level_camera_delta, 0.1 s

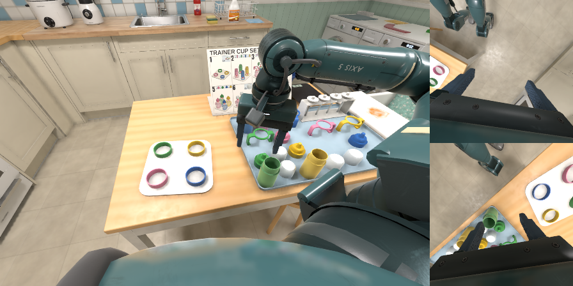R 105 306 300, 0 100 -2, -96 0 27, 76. L -429 153 -73, 0 100 0, -85 0 -53, 110. Base. Head -32 45. Camera 525, 0 71 71, 100 0 0

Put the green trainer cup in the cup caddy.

R545533519500514499500 L500500500500500500500 B500500500
